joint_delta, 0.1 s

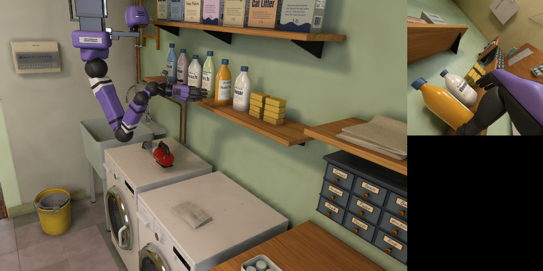R joints 41 23 134 -56 -56 135, 523 -187 594, 91 40 -8, 40 -91 5, 93, tips 15 -10 122, 21 104 119, 4 105 123, -12 106 119, -28 102 98. Torso joints 467. Base. Camera 281 -1674 937, 17 91 -37, 99 -16 5

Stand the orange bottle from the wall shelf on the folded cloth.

R474519481550504504500t500500500i500500500m500500500r500500500 B500500500
